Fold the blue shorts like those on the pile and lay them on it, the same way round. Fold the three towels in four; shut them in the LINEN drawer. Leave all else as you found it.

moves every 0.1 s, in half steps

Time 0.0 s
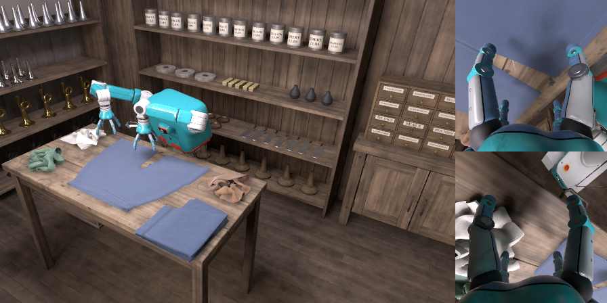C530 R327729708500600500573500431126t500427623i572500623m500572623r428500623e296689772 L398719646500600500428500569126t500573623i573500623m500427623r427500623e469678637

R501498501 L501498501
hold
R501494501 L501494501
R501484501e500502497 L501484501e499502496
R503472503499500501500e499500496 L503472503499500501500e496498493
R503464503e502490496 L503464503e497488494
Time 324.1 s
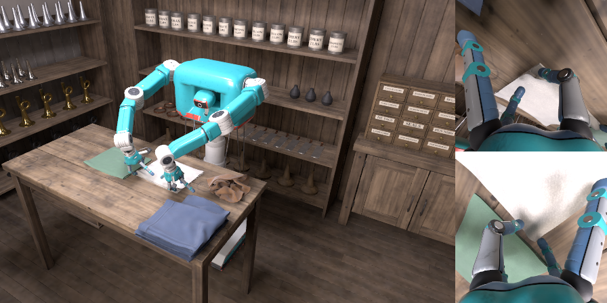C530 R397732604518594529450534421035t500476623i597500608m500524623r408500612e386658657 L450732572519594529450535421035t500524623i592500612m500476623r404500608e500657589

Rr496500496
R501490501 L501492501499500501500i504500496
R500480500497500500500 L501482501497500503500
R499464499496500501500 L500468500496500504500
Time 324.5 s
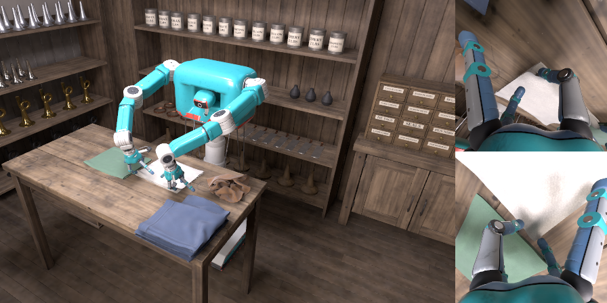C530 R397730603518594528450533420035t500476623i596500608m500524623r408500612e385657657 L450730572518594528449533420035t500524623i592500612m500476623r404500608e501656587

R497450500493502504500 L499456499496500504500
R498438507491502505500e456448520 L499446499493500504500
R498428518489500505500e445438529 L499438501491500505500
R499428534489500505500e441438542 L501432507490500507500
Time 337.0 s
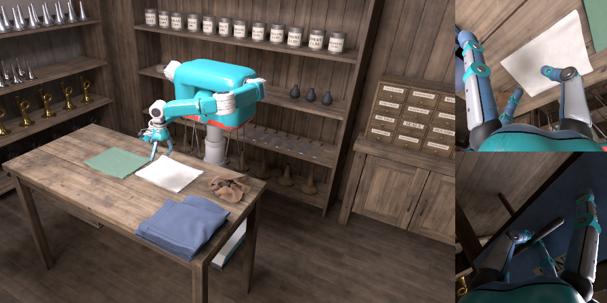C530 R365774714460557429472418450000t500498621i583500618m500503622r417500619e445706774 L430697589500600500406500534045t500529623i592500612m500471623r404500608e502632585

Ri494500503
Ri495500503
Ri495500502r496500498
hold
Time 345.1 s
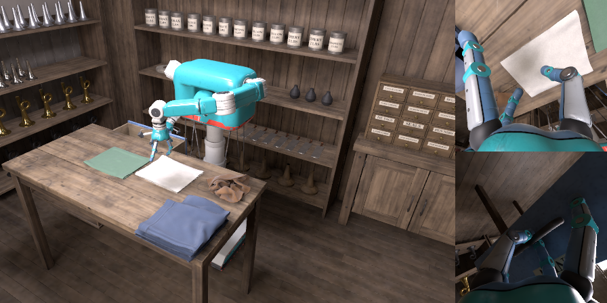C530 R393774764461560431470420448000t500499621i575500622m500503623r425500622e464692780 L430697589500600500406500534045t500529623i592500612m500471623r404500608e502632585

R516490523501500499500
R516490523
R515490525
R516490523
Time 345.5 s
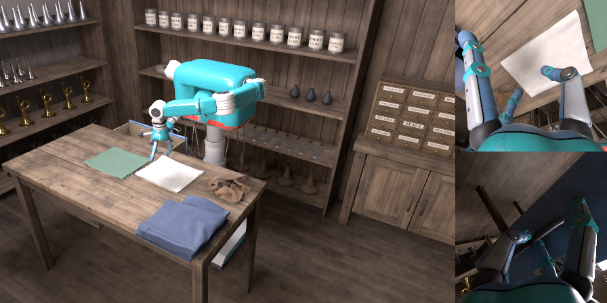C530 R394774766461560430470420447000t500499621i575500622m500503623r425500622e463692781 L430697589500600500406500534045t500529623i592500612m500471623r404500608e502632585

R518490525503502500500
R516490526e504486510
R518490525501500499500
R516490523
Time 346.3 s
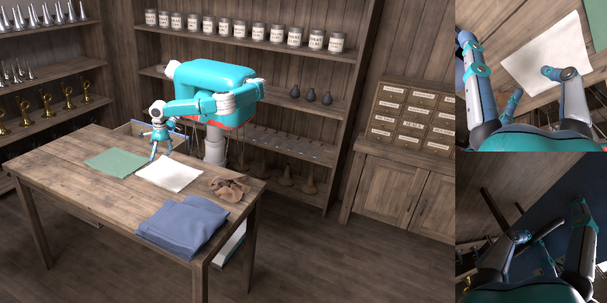C530 R397774770461562432470421446000t500499621i575500622m500503623r425500622e463690782 L430697589500600500406500534045t500529623i592500612m500471623r404500608e502632585

R516490523
R516490523
R516490523
R516490526501502499500
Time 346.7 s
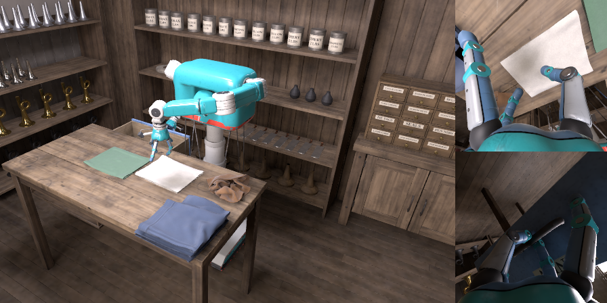C530 R398774772461562432470422446000t500499621i575500622m500503623r425500622e463690783 L430697589500600500406500534045t500529623i592500612m500471623r404500608e502632585

R516490526
R518490525
R516490523
R516490523501500499500
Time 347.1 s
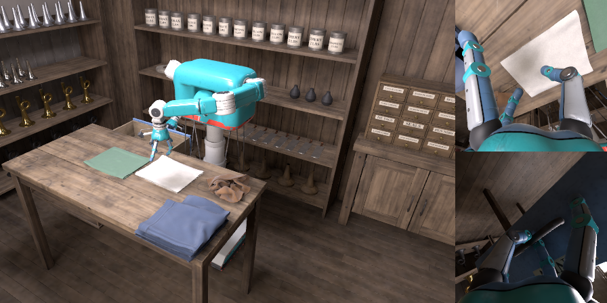C530 R399774775461562432469422446000t500499621i575500622m500503623r425500622e463689783 L430697589500600500406500534045t500529623i592500612m500471623r404500608e502632585

R518490525
R518490525
R518490525
R516490523
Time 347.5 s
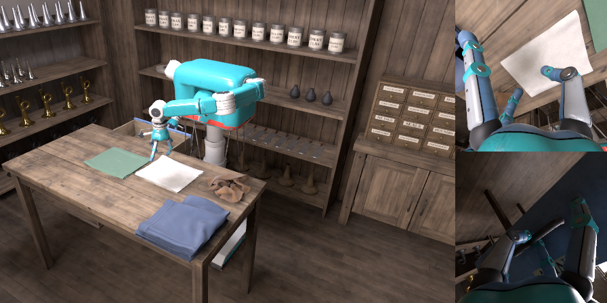C530 R401774777462562432469422446000t500499621i575500622m500503623r425500622e463689783 L430697589500600500406500534045t500529623i592500612m500471623r404500608e502632585

R516490523
R516490523504500499500
R518490525
R518488525
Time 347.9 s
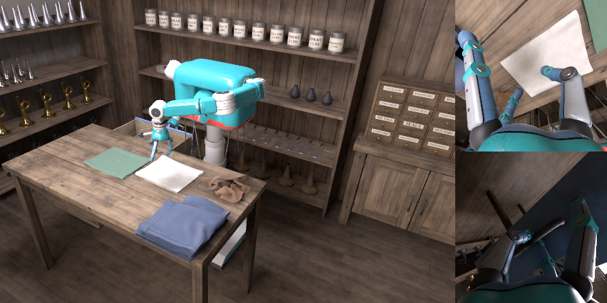C530 R402774779462563433469423445000t500499621i575500622m500503623r425500622e463689784 L430697589500600500406500534045t500529623i592500612m500471623r404500608e502632585

R518488525
R518490525
R518490525501502499500
R516488523
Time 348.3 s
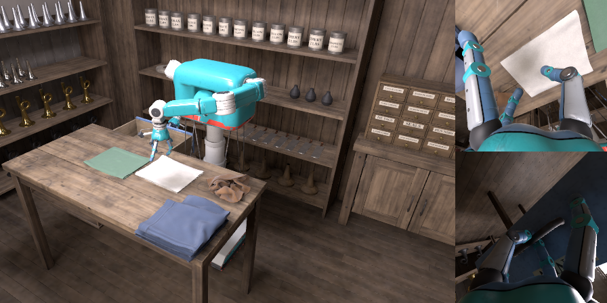C530 R403774781462564433469423445000t500499621i575500622m500502623r425500622e463688784 L430697589500600500406500534045t500529623i592500612m500471623r404500608e502632585

R518488525
R518490525
R518488525
R516488523501500499500
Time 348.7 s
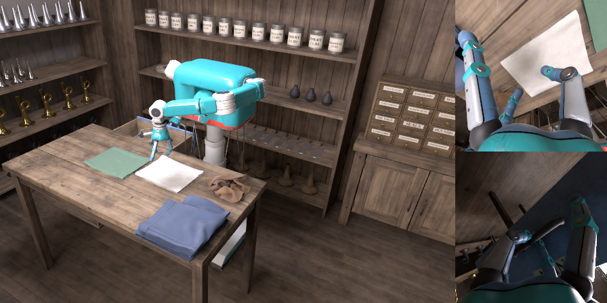C530 R404774783462564433469423445000t500498622i575500622m500502622r425500622e463688784 L430697589500600500406500534045t500529623i592500612m500471623r404500608e502632585

R518488525
R518488525
R518488525
R520488530504502499500
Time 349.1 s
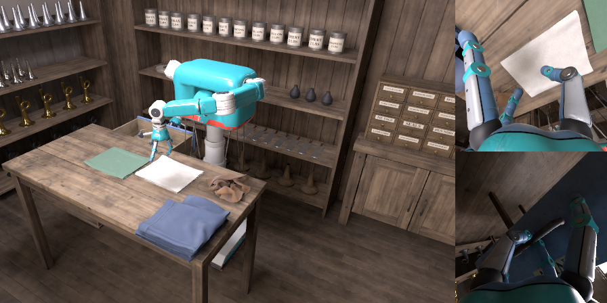C530 R405774784462563432469423445000t500499621i575500622m500503623r425500622e462688785 L430697589500600500406500534045t500529623i592500612m500471623r404500608e502632585

R522488535
R503496500499500501500
R501496499
Rm500465467
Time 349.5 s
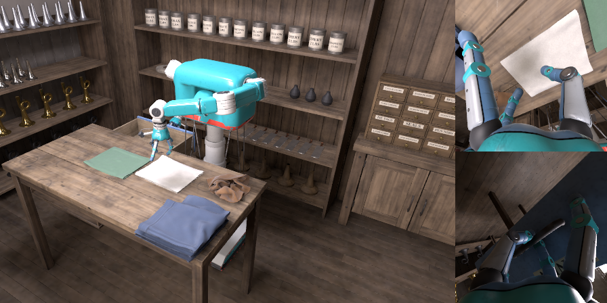C530 R405775784462563432469422445000t500500621i575500622m500504624r425500622e462689784 L430697589500600500406500534045t500529623i592500612m500471623r404500608e502632585

Rm500465466
hold
hold
Rt500512491i507500497m500474479r492500496
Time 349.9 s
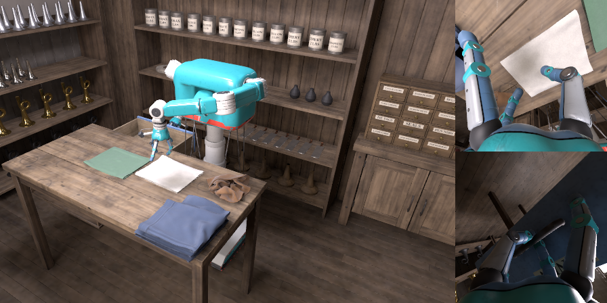C530 R405775784462563432469422445000t500500621i575500622m500505624r425500622e462689784 L430697589500600500406500534045t500529623i592500612m500471623r404500608e502632585

R501494501t500501500i511500494m500492496r487500493
Rt500490502i515500492m500505499r484500490
Rt500486501i511500493m500512499r487500491
Rt500478502i510500493m500521499r491500493
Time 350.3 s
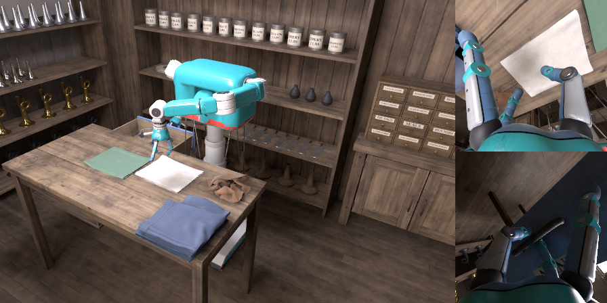C530 R405774784462563432469422445008t500489622i591500613m500511623r409500613e462689785 L430697589500600500406500534045t500529623i592500612m500471623r404500608e502632585

Rt500480501m500521500r494500495
Rt500485501m500515500
hold
Rt500497500i503500497
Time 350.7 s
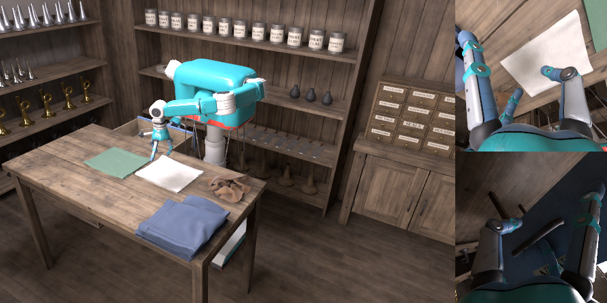C530 R405774784462563432469422445043t500471624i593500612m500528623r405500609e462689784 L430697589500600500406500534045t500529623i592500612m500471623r404500608e502632585

Ri503500497r499500499
hold
hold
hold
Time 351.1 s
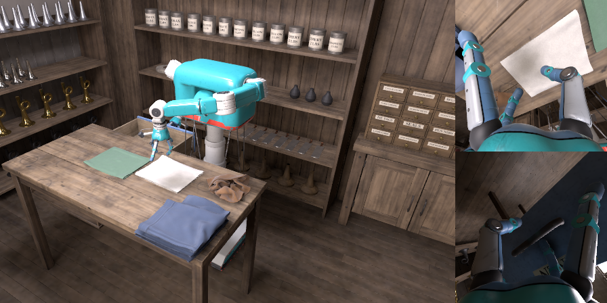C530 R405774784462563432469422445044t500471624i592500612m500529623r404500608e462689784 L430697589500600500406500534045t500529623i592500612m500471623r404500608e502632585

R499498499
hold
hold
hold
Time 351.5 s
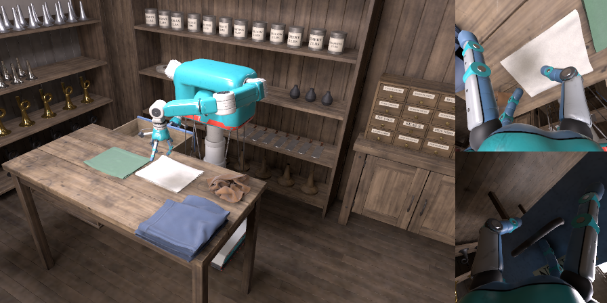C530 R405774784462563432469422445044t500471624i592500612m500529623r404500608e462689784 L430697589500600500406500534045t500529623i592500612m500471623r404500608e502632585

hold
hold
hold
hold
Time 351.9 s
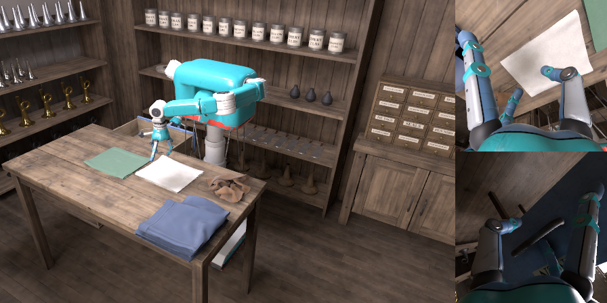C530 R405774784462563432469422445044t500471624i592500612m500529623r404500608e462689784 L430697589500600500406500534045t500529623i592500612m500471623r404500608e502632585

hold
R500500497
hold
hold
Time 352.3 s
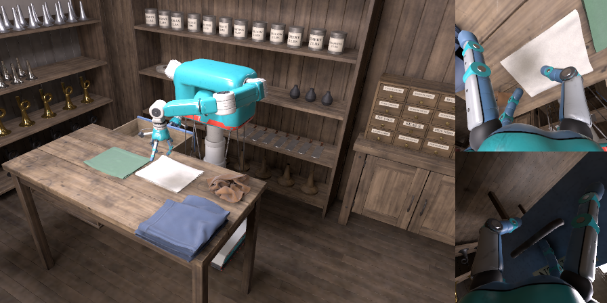C530 R405774784462563432469422445044t500471624i592500612m500529623r404500608e462689784 L430697589500600500406500534045t500529623i592500612m500471623r404500608e502632585

hold
R504490510
R511480520
R517466533501500499500
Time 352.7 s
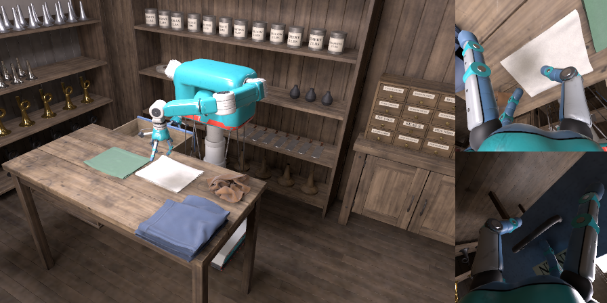C530 R406772786462563432469422445044t500471624i592500612m500529623r404500608e462688785 L430697589500600500406500534045t500529623i592500612m500471623r404500608e502632585

R520454542
R510438537506500497500e525470506
R498424530509500495500e538474491
R483414516512500492500e539482486
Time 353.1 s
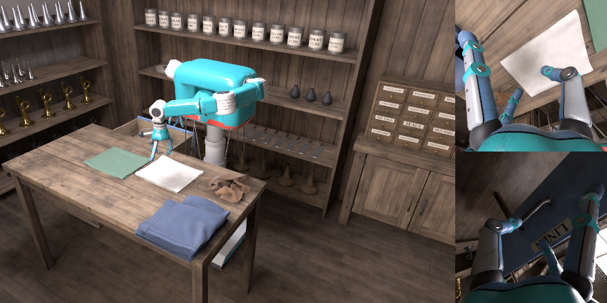C530 R407758794464568436467426441044t500471624i592500612m500529623r404500608e468681786 L430697589500600500406500534045t500529623i592500612m500471623r404500608e502632585

R470412506514500492500e534486484
R466414502517502492500e526494484
R467414500516502491500e516502485
R465412497516500491500e503510489
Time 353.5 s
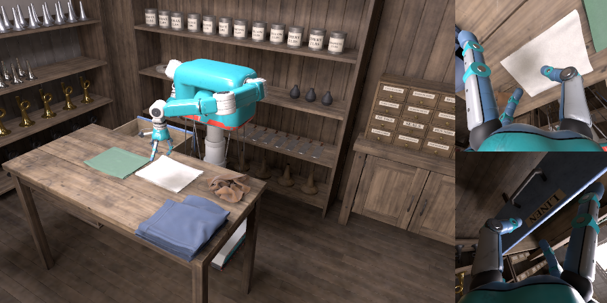C530 R401739794469578445462437433044t500471624i592500612m500529623r404500608e474680783 L430697589500600500406500534045t500529623i592500612m500471623r404500608e502632585

R461416490516500491500e492520491
R454428477516500491500e479532492
R447438462516500491500e469538496
R444448452514500492500e463526507
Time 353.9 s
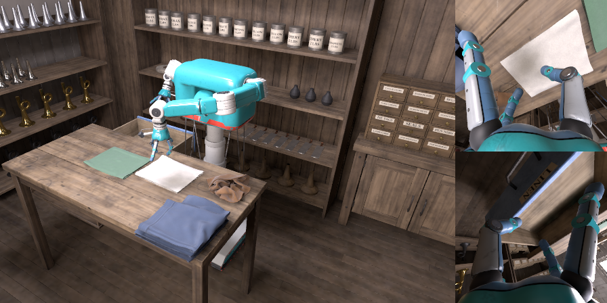C530 R391725788475586455458449425044t500471624i592500612m500529623r404500608e470685781 L430697589500600500406500534045t500529623i592500612m500471623r404500608e502632585

R442454447514500492500e460510521
R441456446514500492500
R441456443514500492500
R441456443514500492500
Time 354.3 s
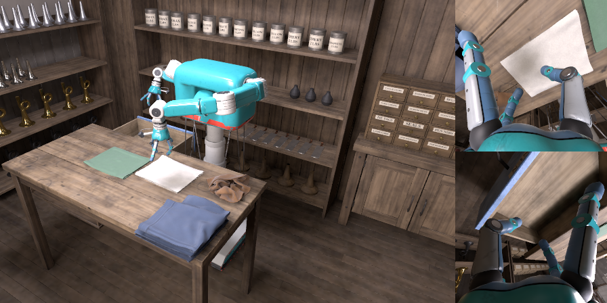C530 R378716777481592466455461420044t500471624i592500612m500529623r404500608e460686788 L430697589500600500406500534045t500529623i592500612m500471623r404500608e502632585

R441456443514500492500
R442458444514500492500
R442458444514500492500e398476541
R446460449513502493500e400474534
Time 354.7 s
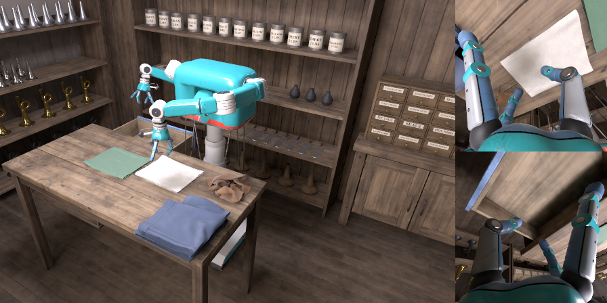C530 R366707765487596477453473416044t500471624i592500612m500529623r404500608e440683797 L430697589500600500406500534045t500529623i592500612m500471623r404500608e502632585

R456466456510502493500
R467474468507500496500
R477482478506500497500
R488490490503500497500
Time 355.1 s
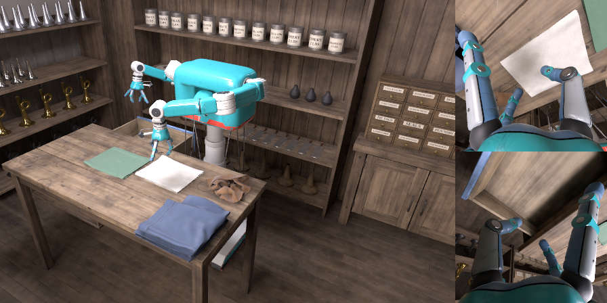C530 R359702758490598482452480415044t500471624i592500612m500529623r404500608e424679800 L430697589500600500406500534045t500529623i592500612m500471623r404500608e502632585

hold
hold
hold
R499496487500498500500t500497500m500503500 Lt500502500m500497500
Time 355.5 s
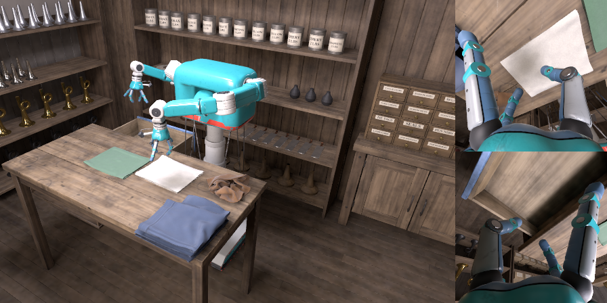C530 R359702758490598482452480415044t500471624i592500612m500529623r404500608e422678800 L430697589500600500406500534045t500529623i592500612m500471623r404500608e502632585

R494494473503496500500 L499498501500502500500
R489492456504494499500m500502500e456488500 L499498501500504500500t500502500
R486490442504494499500e440468504 L497498500500504500500
R485488426506492497500e421466498 L497498500500504500500
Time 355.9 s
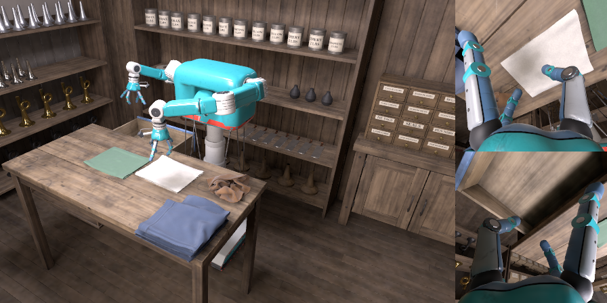C530 R356701747492599485455483412050t500468624i592500612m500531623r404500608e413675800 L430697589500600500407500536050t500531623i592500612m500468623r404500608e502632586

R483488417507490496500e404470486 L499498501500506500500
R480486414507488496500e397450481 L499496501500506500500
R480486414506488497500e396446468 L497496500500506500500
R481486413506490497500 L497498500500506500500
